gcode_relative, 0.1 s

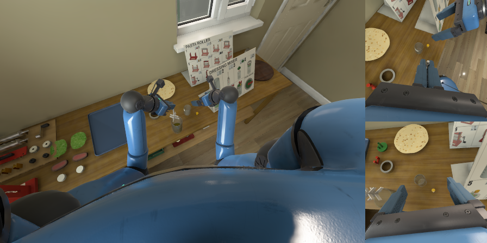R 509 -211 207, 58 27 -77, 42 -91 0, 94. L 448 -37 276, 33 -58 -74, -87 -49 0, 6. Base. Camera 92 -15 782, 45 -10 -89, -22 -98 0

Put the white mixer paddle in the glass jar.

T2 G91 G1 X-2.6 Y-2.5 Z-5.9 A0.0 B0.0 C0.0 S0.0
